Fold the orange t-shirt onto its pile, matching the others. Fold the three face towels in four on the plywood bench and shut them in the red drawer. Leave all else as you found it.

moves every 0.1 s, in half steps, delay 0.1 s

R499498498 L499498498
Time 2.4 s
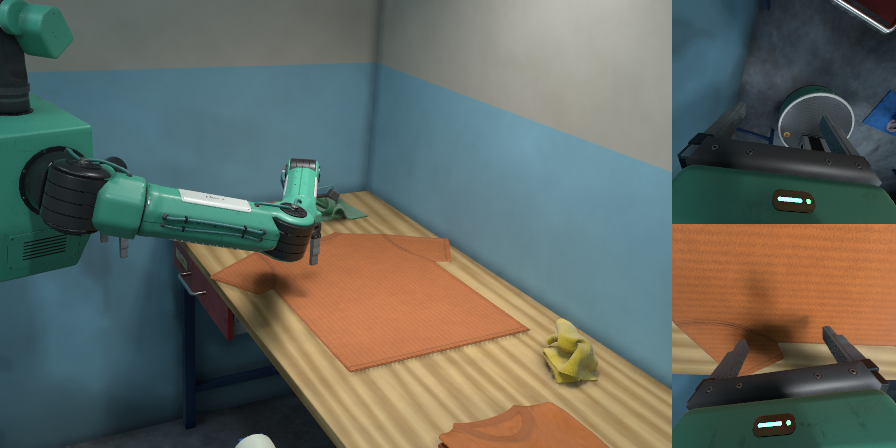C522 R490701692499600500564501423110e486647598 L364720724500600500565500424110e272675733

E490498
E465494
E431487
E400481
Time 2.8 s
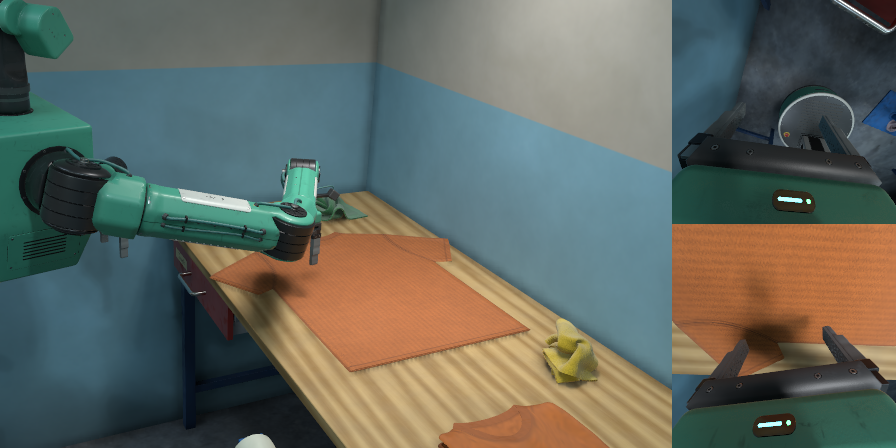C522 R490701692499600500564500423110e486647599 L364720724500600500565500424110e272675733

E380477
E378477
E395481
E427487
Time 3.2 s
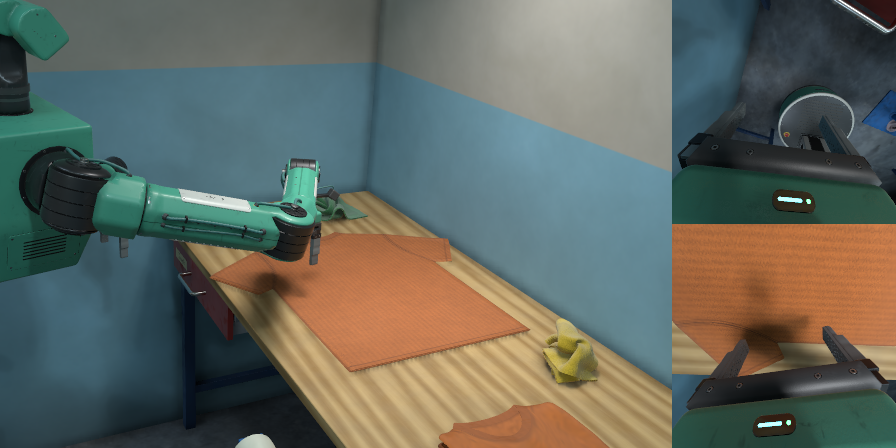C522 R490701692499600500564500423110e486647599 L364720724500600500565500424110e272675733

hold
hold
hold
hold
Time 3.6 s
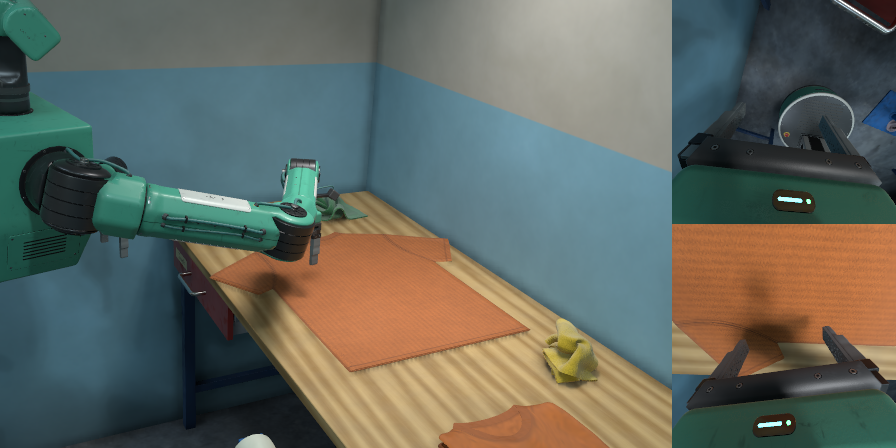C522 R490701692499600500564500423110e486647599 L364720724500600500565500424110e272675733

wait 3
E490498
E465493
E432486
E401480
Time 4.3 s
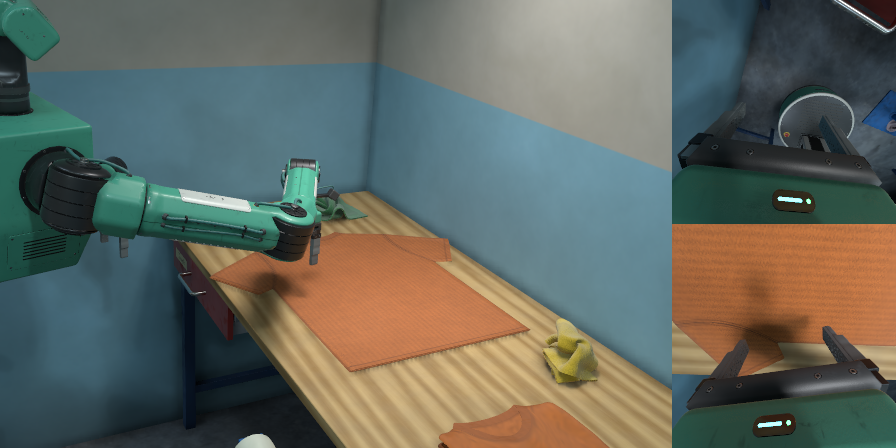C522 R490701692499600500564500423110e486647599 L364720724500600500565500424110e272675733

E384477
E385477
E405481
E439488
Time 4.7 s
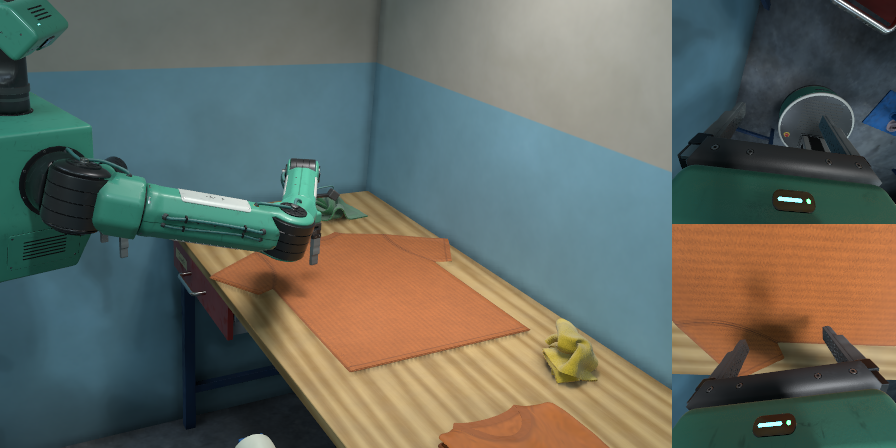C522 R490701692499600500564500423110e486647599 L364720724500600500565500424110e272675733

hold
hold
hold
hold
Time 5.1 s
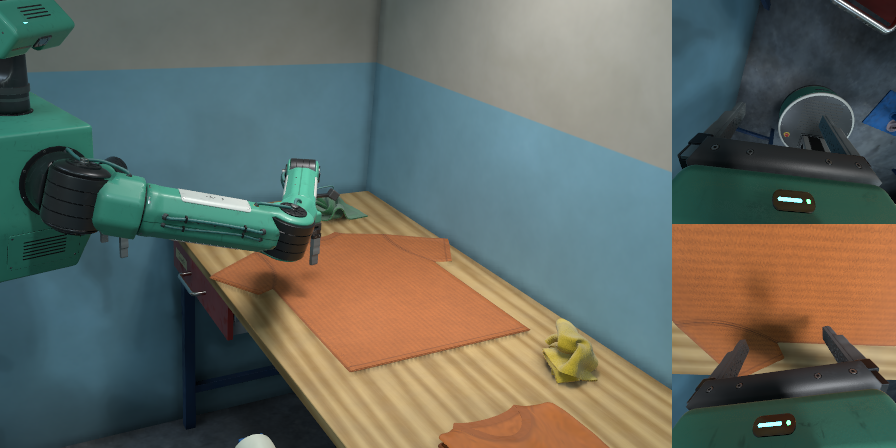C522 R490701692499600500564500423110e486647599 L364720724500600500565500424110e272675733

hold
hold
L518462506500500500485
L535424516500500500470e550478541
L543408522e557450559
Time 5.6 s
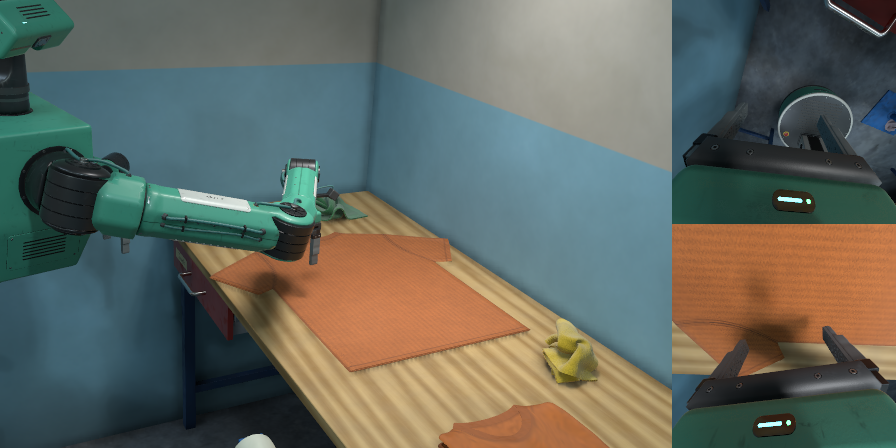C522 R490701692499600500564500423110e486647599 L367715725500600500565500424093e274676734

L541410522500500500482e555436560
L500500500
hold
hold
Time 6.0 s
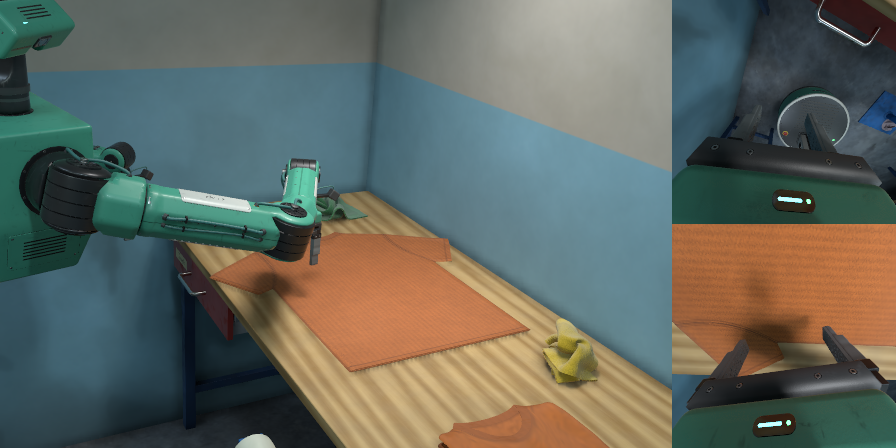C522 R490701692499600500564500423110e486647599 L369710727500600500565500424065e279672739

hold
hold
B501500500
B506497498
L499500498 B514493493
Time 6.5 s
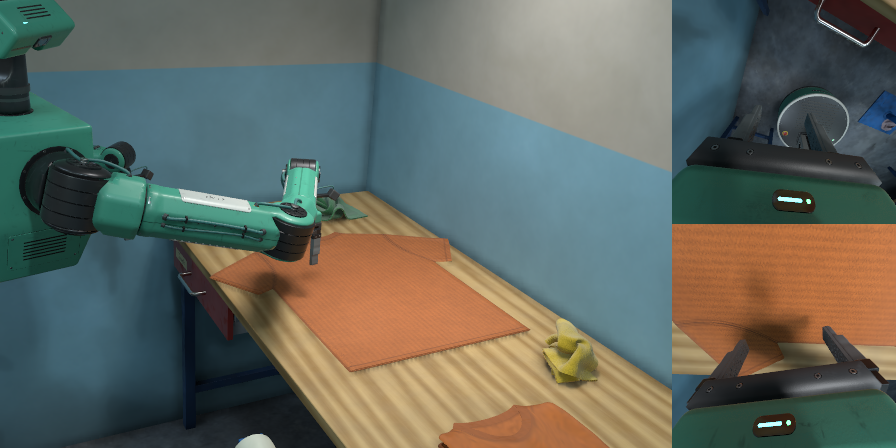C522 R490701692499600500564500423110e486647599 L369710727500600500565500424065e279672739

B524489488
B534484484
B542480481
B548477477
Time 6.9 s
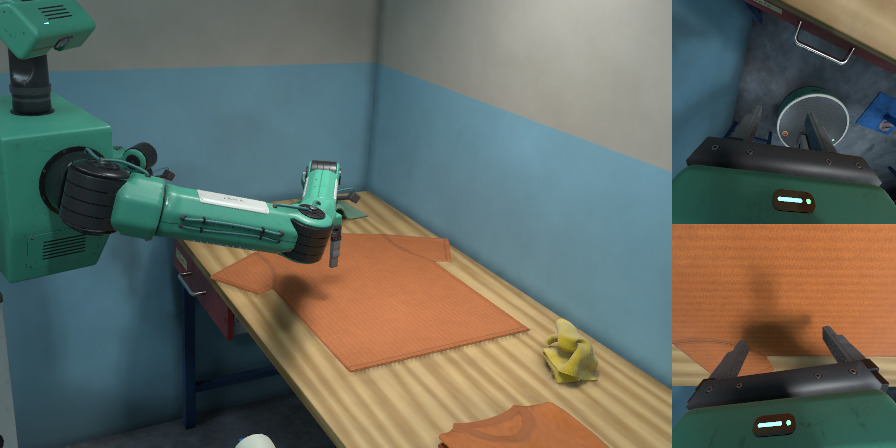C522 R506701690499600500561500421110e496647597 L387710729500600500562500422065e294673743

B552475474
B555473473
B556473473
B555474473
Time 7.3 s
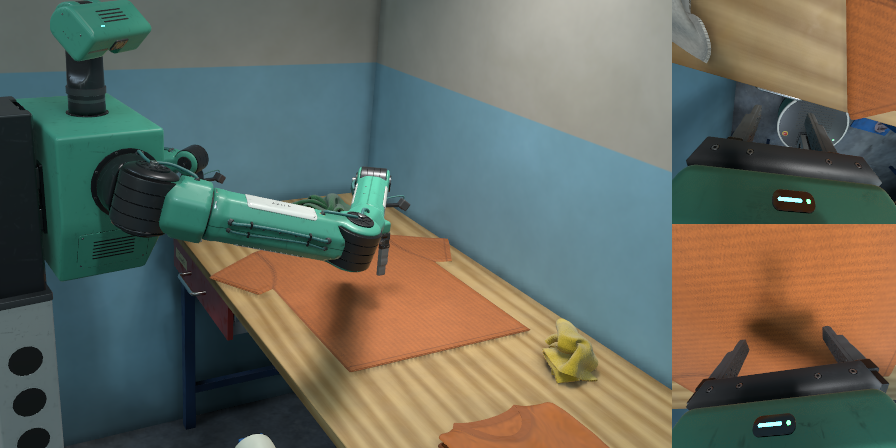C522 R537701683499600500555500416110e519647591 L421710731500600500556500417065e328673752

B554475474
B549476476
B543479479
B536483482
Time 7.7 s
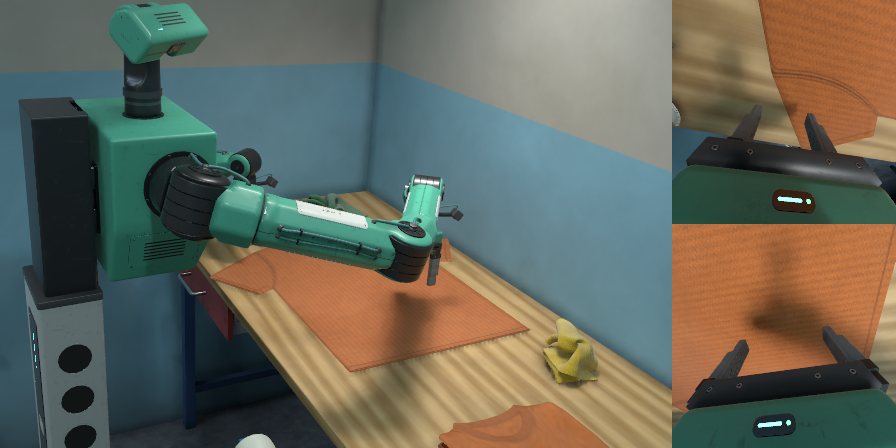C522 R567701674499600500548500412110e542647584 L455710731500600500549500413065e364672759

B528487487
B518492491
B508496496
hold
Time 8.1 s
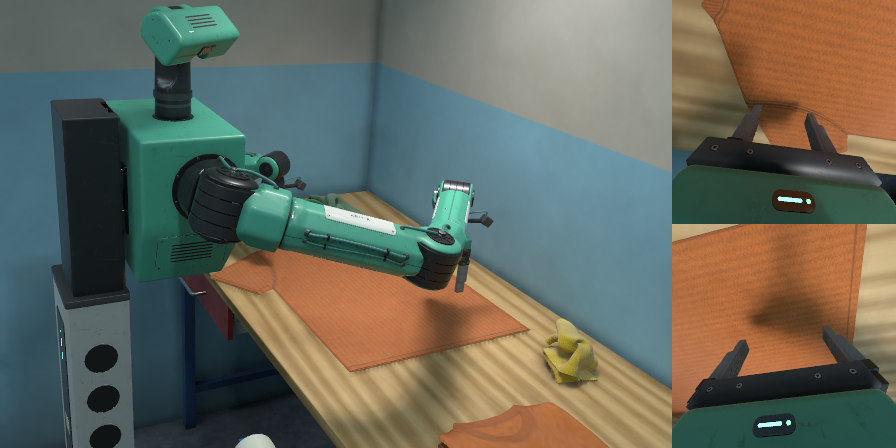C522 R581701669499600500545501411110e555647578 L471710729500600500546500411065e384672761

hold
hold
hold
hold
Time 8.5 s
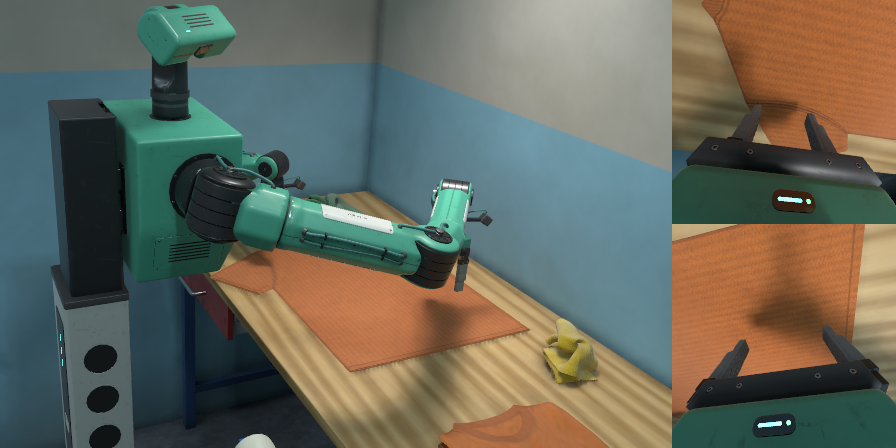C522 R580701669499600500545500411110e555647578 L470710729500600500546500411065e384672761

hold
hold
hold
E513502
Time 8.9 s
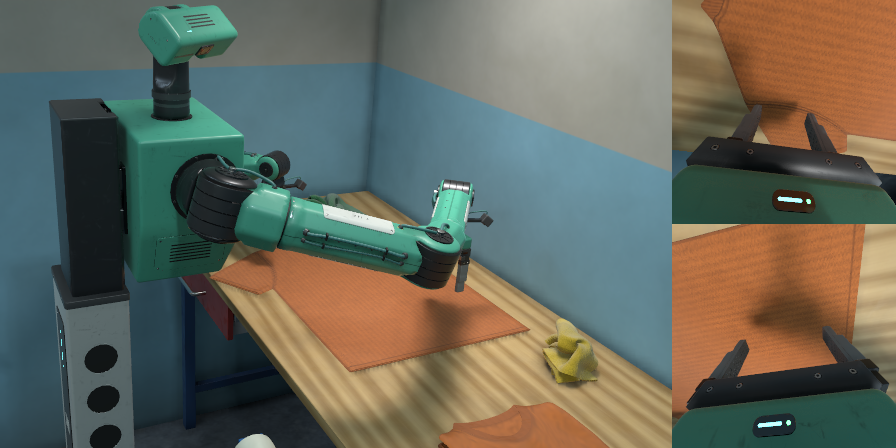C522 R580701669499600500545500411110e555647578 L470710729500600500546500411065e385672761

E539507
E573513
E605519
E627523
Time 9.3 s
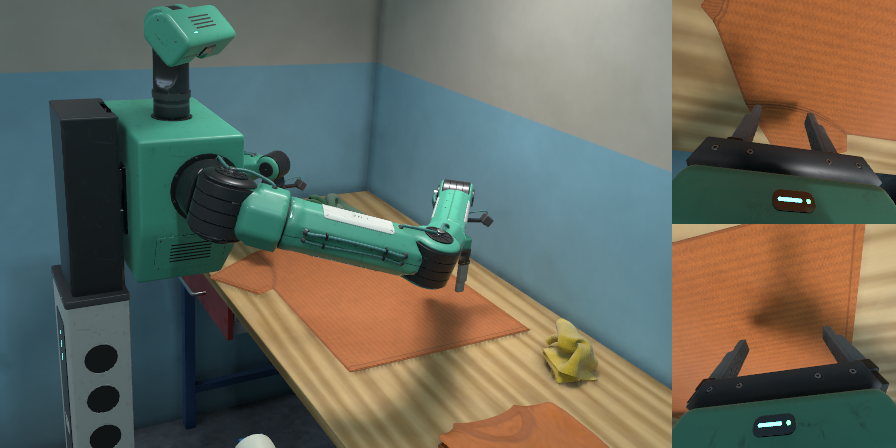C522 R580701669499600500545500411110e555647578 L470710729500600500546500411065e385672761

E637525
E631524
E612520
E579514
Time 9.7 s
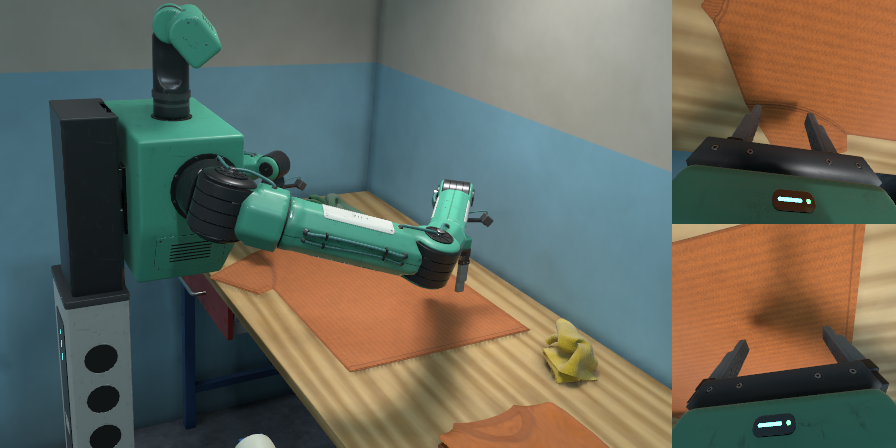C522 R580701669499600500545500411110e555647578 L470710729500600500546500411065e385672761

hold
hold
hold
hold
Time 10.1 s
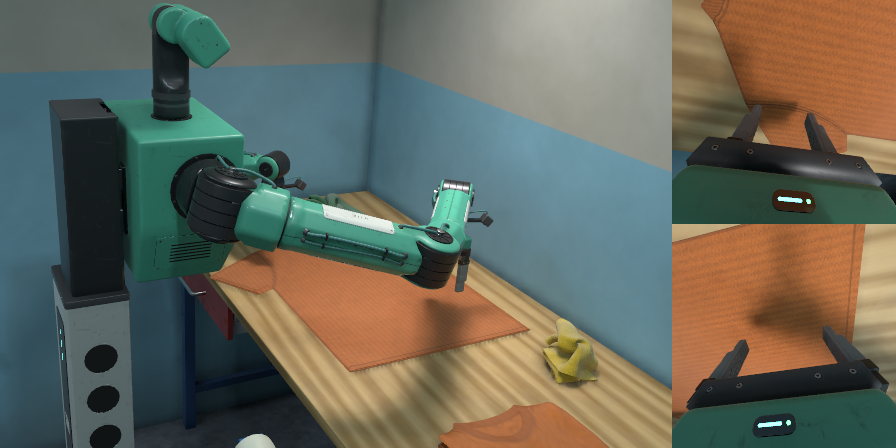C522 R580701669499600500545500411110e555647578 L470710729500600500546500411065e384672761

hold
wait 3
R496500500502502501500
R492500503505506503500
R487502507510508503500e500504496
